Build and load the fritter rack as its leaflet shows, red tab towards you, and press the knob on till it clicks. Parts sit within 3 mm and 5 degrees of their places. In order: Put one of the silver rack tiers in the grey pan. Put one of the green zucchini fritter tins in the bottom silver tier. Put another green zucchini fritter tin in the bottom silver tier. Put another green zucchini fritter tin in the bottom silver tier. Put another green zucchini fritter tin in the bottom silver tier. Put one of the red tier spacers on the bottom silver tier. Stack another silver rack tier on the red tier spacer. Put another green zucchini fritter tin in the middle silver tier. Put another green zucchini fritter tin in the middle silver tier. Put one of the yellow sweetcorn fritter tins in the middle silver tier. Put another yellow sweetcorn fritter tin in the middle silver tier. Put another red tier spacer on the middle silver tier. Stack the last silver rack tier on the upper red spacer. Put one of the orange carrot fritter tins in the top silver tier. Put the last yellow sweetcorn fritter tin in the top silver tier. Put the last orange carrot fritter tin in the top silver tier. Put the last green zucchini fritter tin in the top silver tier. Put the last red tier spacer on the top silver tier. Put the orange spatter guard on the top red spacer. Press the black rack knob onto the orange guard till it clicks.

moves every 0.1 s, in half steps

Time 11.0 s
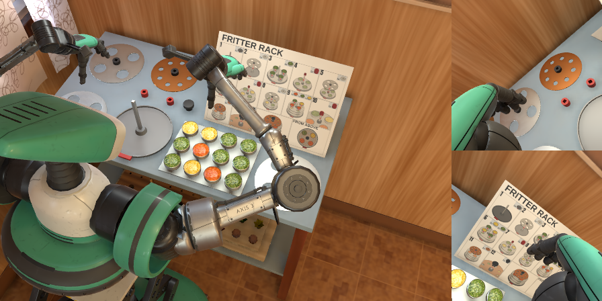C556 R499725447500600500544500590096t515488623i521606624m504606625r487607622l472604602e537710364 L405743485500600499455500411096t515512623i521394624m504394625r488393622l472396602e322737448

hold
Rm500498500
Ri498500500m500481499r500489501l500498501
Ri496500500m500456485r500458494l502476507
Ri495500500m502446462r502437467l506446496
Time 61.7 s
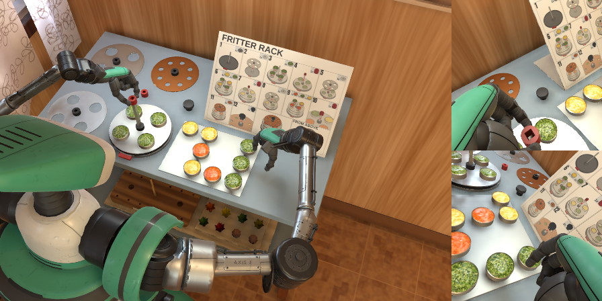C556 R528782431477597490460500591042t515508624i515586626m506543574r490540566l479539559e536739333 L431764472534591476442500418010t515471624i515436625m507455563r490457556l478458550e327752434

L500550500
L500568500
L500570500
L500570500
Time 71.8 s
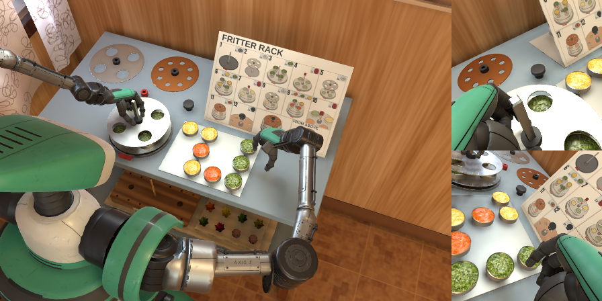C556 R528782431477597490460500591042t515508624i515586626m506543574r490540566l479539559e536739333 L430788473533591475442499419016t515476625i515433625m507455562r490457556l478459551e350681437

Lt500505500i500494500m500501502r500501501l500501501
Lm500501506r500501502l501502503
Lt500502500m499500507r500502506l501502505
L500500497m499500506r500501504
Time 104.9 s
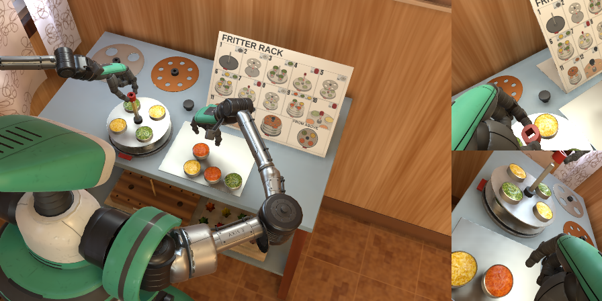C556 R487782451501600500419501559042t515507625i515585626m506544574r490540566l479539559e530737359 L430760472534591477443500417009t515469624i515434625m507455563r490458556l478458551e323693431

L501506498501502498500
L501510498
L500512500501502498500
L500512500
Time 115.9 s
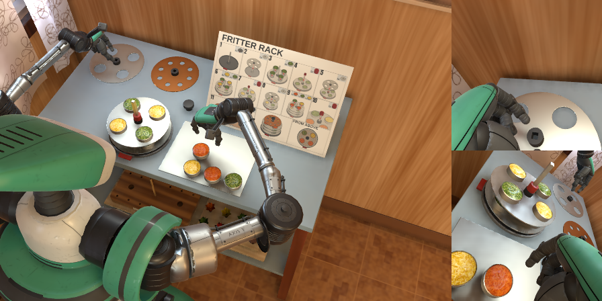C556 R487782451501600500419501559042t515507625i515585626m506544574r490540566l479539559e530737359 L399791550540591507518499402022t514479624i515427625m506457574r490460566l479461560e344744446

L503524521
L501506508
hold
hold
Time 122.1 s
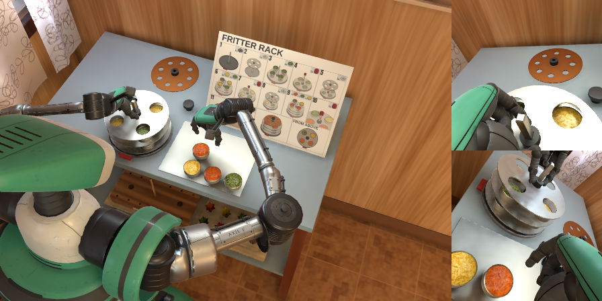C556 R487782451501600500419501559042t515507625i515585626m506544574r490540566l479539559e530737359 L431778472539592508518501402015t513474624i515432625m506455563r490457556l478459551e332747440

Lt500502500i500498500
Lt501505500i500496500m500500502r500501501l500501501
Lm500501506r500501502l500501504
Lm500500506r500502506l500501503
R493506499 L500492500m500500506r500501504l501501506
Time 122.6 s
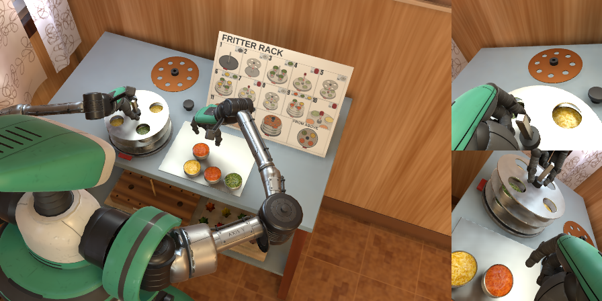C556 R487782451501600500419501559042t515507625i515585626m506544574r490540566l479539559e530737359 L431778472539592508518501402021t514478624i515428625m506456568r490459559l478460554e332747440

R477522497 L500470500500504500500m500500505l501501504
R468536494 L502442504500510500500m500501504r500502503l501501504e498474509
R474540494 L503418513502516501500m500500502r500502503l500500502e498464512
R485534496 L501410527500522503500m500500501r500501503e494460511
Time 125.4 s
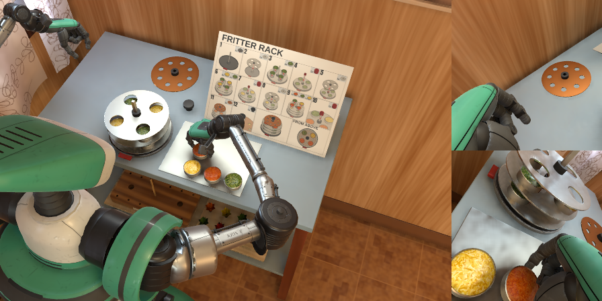C556 R482799450501600500419501559033t515513625i515579626m506544574r490540566l479539559e528744360 L387755516528594480441500419021t514479624i515428625m506457574r490460566l478461560e320733436

Rt501514498i501486497r500500497l501500497
R498496499m500500497r500500497l501500497
R497478497t501516498i501484498m500500497r500500497l501500498
R490458497m500500497l500500498
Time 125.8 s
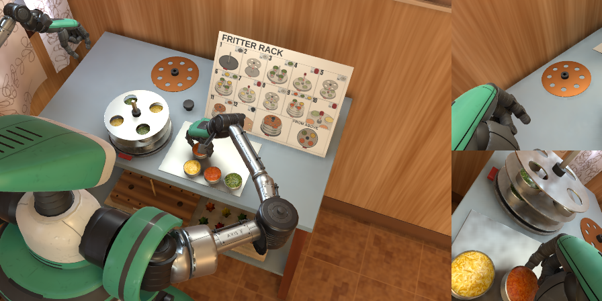C556 R481796450501600500419501559031t515514624i515577625m506544570r490540562l479539556e528743359 L387755516528594480441500419021t514479624i515428625m506457574r490460566l478461560e320733436

R471444494m500500497r500500497l500500498
R451438490
R433434486i502485497m500500497r500501497l500501498
R422432488
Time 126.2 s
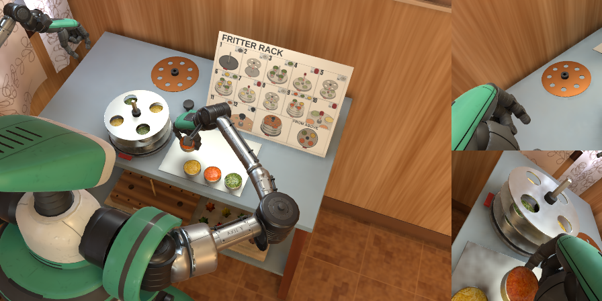C556 R470784448501600500419500559032t515514625i515577626m506544566r490540559l478540553e529740361 L387755516528594480441500419021t514479624i515428625m506457574r490460566l478461560e320733436

R414436491m500500497r500501498l500501498e488474534
R412442500e481472544
R409450510m500501498r500501498l500501499 L500500500
R407458519
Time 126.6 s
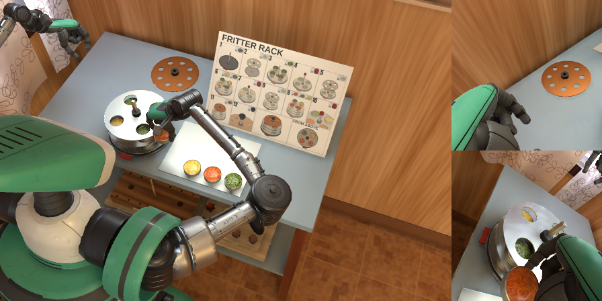C556 R452772449501600500419501559032t515514625i515577625m506545564r490542557l478541551e525735370 L387755516528594480441500419021t514479624i515428625m506457574r490460566l478461560e320733436

R405464530
R404472538m500500499r500502499
R405484543e435484569
R406496544 Le497494497
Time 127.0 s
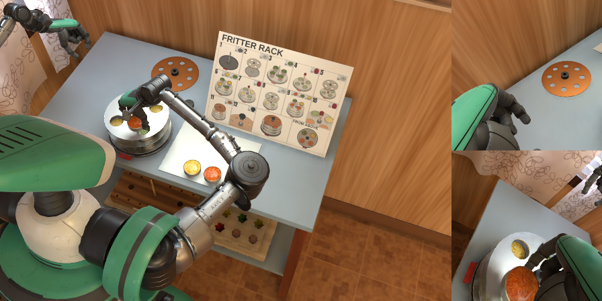C556 R432768457501600499419501559032t515514625i515577625m506545563r490543556l478541551e513732384 L387755516527594480441500419021t514479624i515428625m506457574r490460566l478461560e320733436

R411508548
R418520546503500500500
R439532536
R462532523
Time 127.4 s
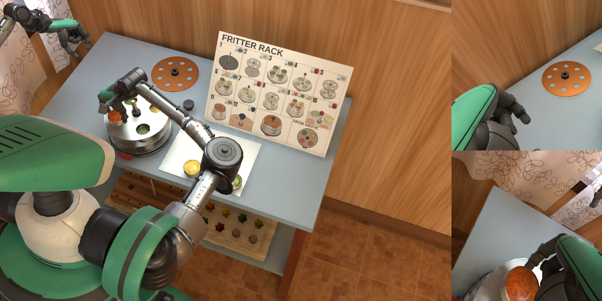C556 R417772465501600500419501559032t515514625i515577625m506545562r490543556l478541551e498732395 L387755516528594480441500419021t514479624i515428625m506457574r490460566l478461559e320733436

R485522511
R496508502
hold
hold
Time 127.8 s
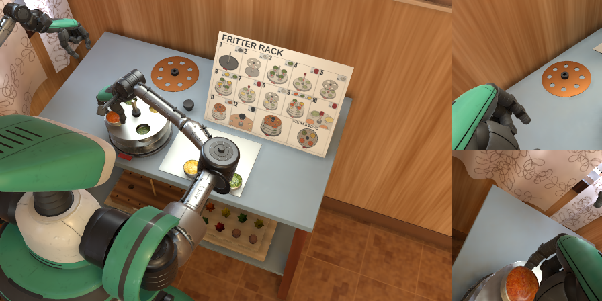C556 R416774466501600500419501559032t515514625i515577625m506545562r490543556l478541551e496733395 L387755516528594480441500419021t514479624i515428625m506457574r490460566l478461560e320733436

R500506503
R499512504
R499512504
R499510502t500512499i501489499
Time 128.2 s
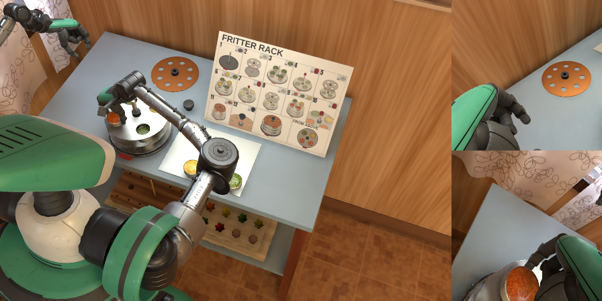C556 R416776467501600500419500559032t515514625i515577625m506545562r490543556l478541551e496734396 L387755516528594480441500419021t514479624i515428625m506457574r490460566l478461560e320733436

R500508500t500504500i500496500
Rt500499500i500501500
R501500498t500499500i500501500
Rt500498500i500501500
Rt500498500i500502500
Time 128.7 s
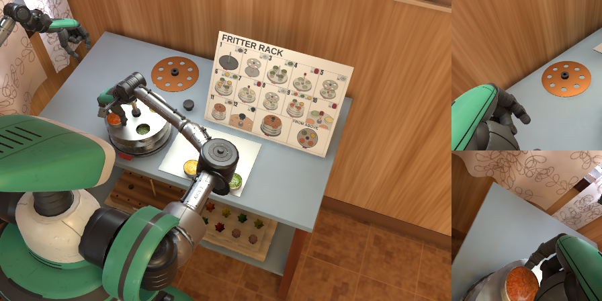C556 R416777467501600500419500559035t515512625i515580626m506545562r490543556l478541551e496734395 L387755516528594480441500419021t514479624i515428625m506457574r490460566l478461560e320733436

Rt500495500i500506500m500500502r500499501l500499501
Rt500496500m500499506r500499502l500499504
Rm500498507r500498506l500499503
R501490498500502500500m500499507r500499504l501499506
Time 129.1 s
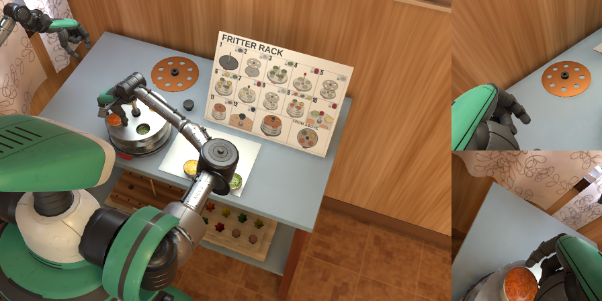C556 R416777467501600500419500559042t515508625i515585626m506543568r490542559l478540554e496734395 L387755516528594480441500419021t514479624i515428625m506457574r490460566l478461560e320733436

R508470494500506500500m500500505r500497504l501499504
R524458484499512502500m500501504r500498504l501499504
R551460467496520505500t500501500e558480470
R575472453495528506500e583484449
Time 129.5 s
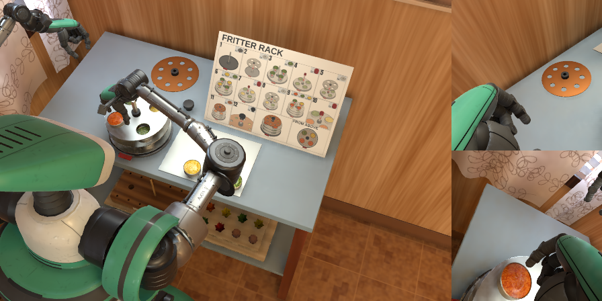C556 R421770463500600500424500565042t515507625i515585626m506544574r490539564l479539559e502731393 L387755516528594480441500419021t514479624i515428625m506457574r490460566l478461560e320733436

R591482446496532507500r500501501
R597494445495532506500r500501501
R600506451495532506500r500501501
R603518458495534506500
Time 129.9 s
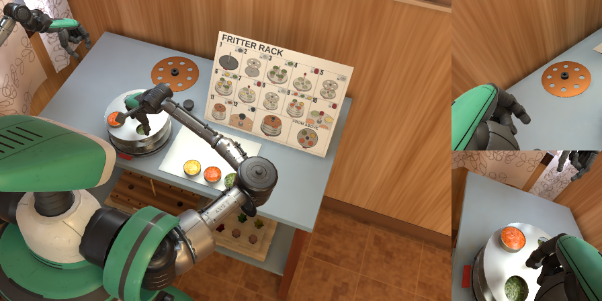C556 R440769453494600498441498581042t515508625i515585626m506544574r490540565l479539560e519731378 L387755516528594480441500419021t514479624i515428625m506457574r490460566l478461560e320733436

R603530460495534506500
R598540459495532506500e553510411
R593550457495532506500e544510409
R586556452495532506500e535510410
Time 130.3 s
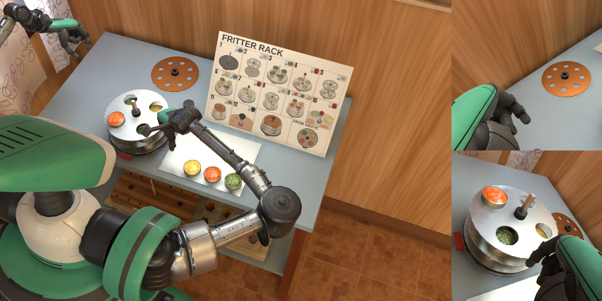C556 R460776444489599498462498592042t515508625i515585626m506544574r490540566l479539560e531734359 L387755516528594480441500419021t514479624i515428625m506457574r490460566l478461560e320733436

R580560450495532506500
R567560454495530506500
R549554465496522505500
R531540479497514503500
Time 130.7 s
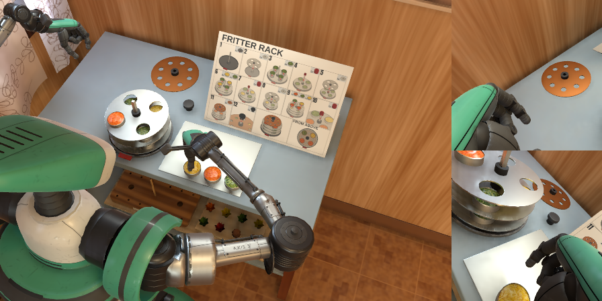C556 R474788435484599498482499598042t515508625i515585626m506544574r490540566l479539560e535737343 L387755516528594480441500419021t514479624i515428625m506457574r490460566l478461560e320733436

R513520490
hold
hold
R499514502i500499500
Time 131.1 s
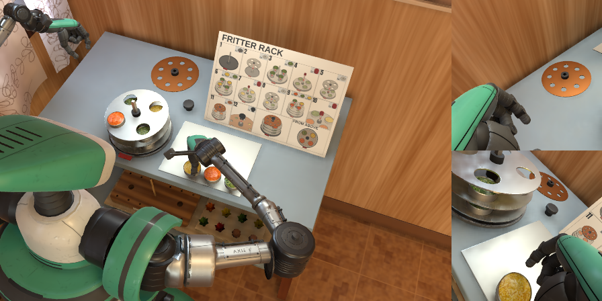C556 R475791434483599498484500599042t515508625i515585626m506544574r490540566l479539560e535737341 L387755516528594480441500419021t514479624i515428625m506457574r490460566l478461560e320733436

R497528503t500501500
R496536502t500506500i500494500m500500499r500500499l500501499
R497530500t500503500i500496500m500500501r500500501l500501500
R498520499t500507500i500496500m500500501r500500501
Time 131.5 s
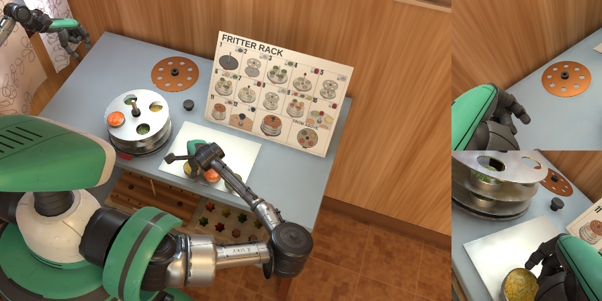C556 R475798434483599497484500599036t515512625i515581626m506544574r490540566l479540559e535740342 L387755516528594480441500419021t514479624i515428625m506457574r490460566l478461560e320733436

R500510500t500503500i500495500l500500501
Rt500503500
Rm500500499
Rt501508499i501492499m500500497r500500498l501500498
Rt501513498i501486498r500500497
R500498500t501513498m500500497l501500497
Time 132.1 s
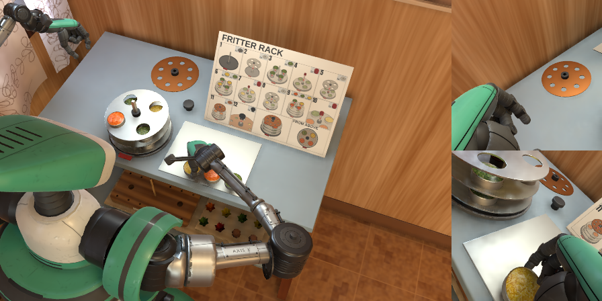C556 R475798434483599498484500599032t515514624i515578626m506544572r490540565l479539558e535740342 L387755516528594480441500419021t514479624i515428625m506457574r490460566l478461560e320733436

R497478503t501516498i502484498m500500497r500500497
R494456511m500500497r500500497l500500497
R483438530m500500497r500500497
R470434548i501484497m500500497r500500497l500500498e490482559
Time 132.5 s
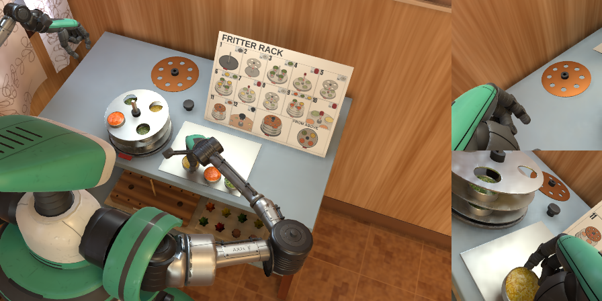C556 R473791437483599498484500599031t515515624i516578626m506544568r491540561l479540555e534739345 L387755516528594480441500419021t514479624i515428625m506457574r490460566l478461560e320733436

R461432566m500500497r500500497l500501498
R454432574
R451434579m500500497r499501498l500501498
R447440580
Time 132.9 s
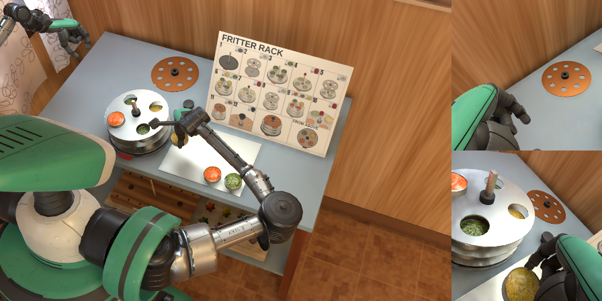C556 R465778451483598497484500599031t515514625i515577625m507544565r490540558l479541553e529736362 L387755516527594480441500419021t514479624i515428625m506457574r490460566l478461560e320733436

R442452582
R438462584m500501499r500501499l500501499e440480588
R439478587e434482583
R441496584
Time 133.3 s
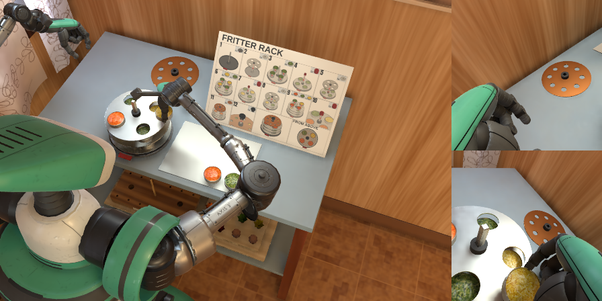C556 R453770469483598497484500599032t515514625i515577625m507545563r490541557l478542551e517732380 L387755516527594480441500419021t514479624i515428625m506457574r490460566l478461560e320733436

R454514565t500515498r500501499
R471520544
R489516520
R498508506
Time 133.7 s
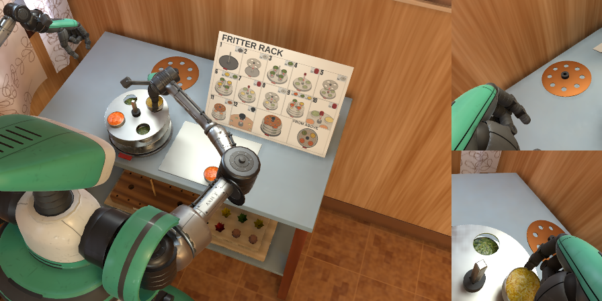C556 R446773479483599497484500599032t515514624i515577625m507545563r490542556l478542551e508733388 L387755516528594480441500419021t514479624i515428625m506457574r490460566l478461560e320733436

hold
R501500498501502498500
hold
hold
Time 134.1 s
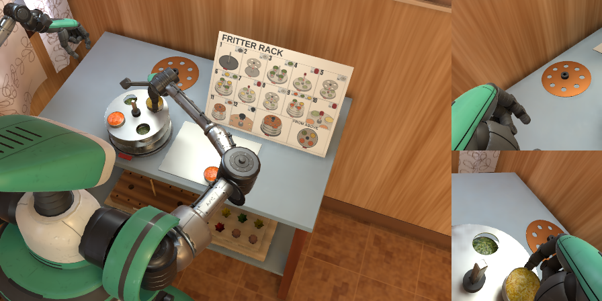C556 R446773479484599498485500599032t514514624i515577625m507545563r490542556l478542551e508733388 L387755516528594480441500419021t514479624i515428625m506457574r490460566l478461560e320733436

R502506501
R502512501
R500514500
R500512500t501512499i501489499r500501500
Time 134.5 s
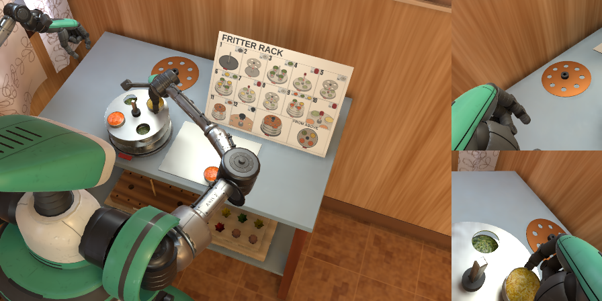C556 R446775479484599498485500599032t514514624i515577625m507545563r490542556l478542551e508734388 L387755516528594480441500419021t514479624i515428625m506457574r490460566l478461560e320733436

R500508500t500504500i500496500r500501500
R500504500t500499500i500501500r500499500
Rt500499500i500501500r500499500
Rt500498500i500501500
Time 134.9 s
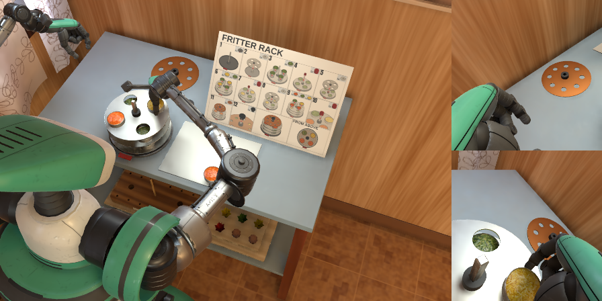C556 R446776480484599498485500599035t514512625i515579626m507545563r490542556l478542551e508735388 L387755516528594480441500419021t514479624i515428625m506457574r490460566l478461559e320733436

Rt500498500i500502500
Rt500495500i500506500m500499502r500500501l500499501
Rm500499505r500498503l500500503
Rm500498507r500499506l501498505
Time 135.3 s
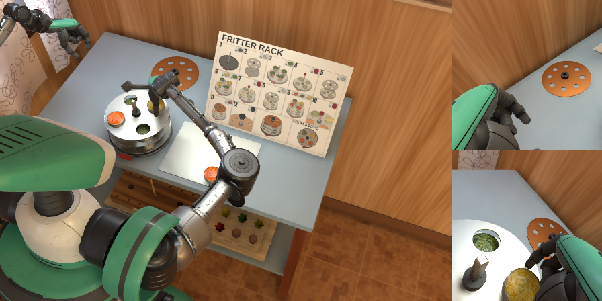C556 R446776480484599498485500599041t514508625i515584626m507544565r490541557l478541552e508735388 L387755516528594480441500419021t514479624i515428625m506457574r490460566l478461560e320733436

R501496498t501499500m500499507r500499504l500499503
R506478492t501500500m500500506l501498503
R516462484r500500502l501499503
R538464464
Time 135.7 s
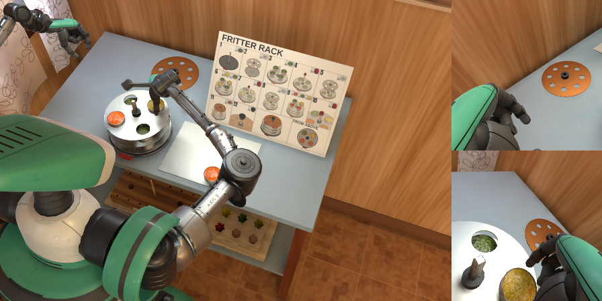C556 R447772478484599498485500599042t515507625i515585626m507543573r490540562l479539557e510733387 L387755516528594480441500419021t514479624i515428625m506457574r490460566l478461560e320733436

R558480442r500500502l500500502e559492448
R574496429r500500502e570498428
R578508424499498502500r500500502l500500501e566504420
R575524425e560510415
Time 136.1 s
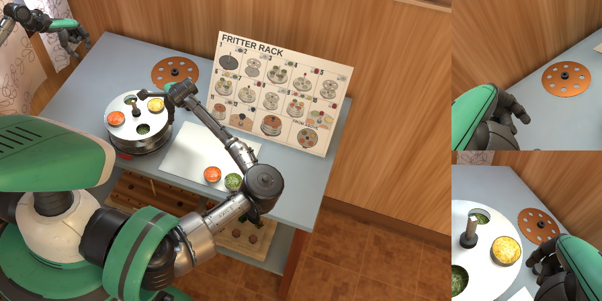C556 R461771465484599498485499599042t515507625i515585626m506543574r490540565l479539559e523733374 L387755516528594480441500419021t514479624i515428625m506457574r490460566l478461560e320733436

R572536425
R567540423
R563540420
R563540417
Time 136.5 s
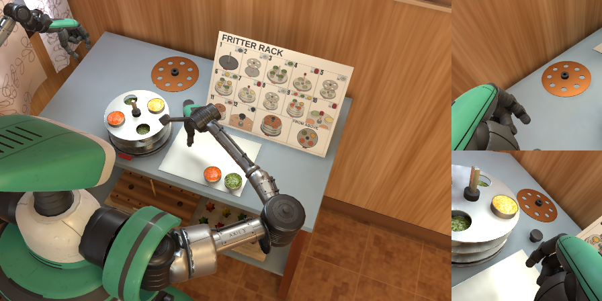C556 R475778449483599498484499599042t515507625i515585626m506543574r490540565l479539559e532735355 L387755516528594480441500419021t514479624i515428625m506457574r490460566l478461560e320733436

R563540417
R561538420
R557538425
R544538440
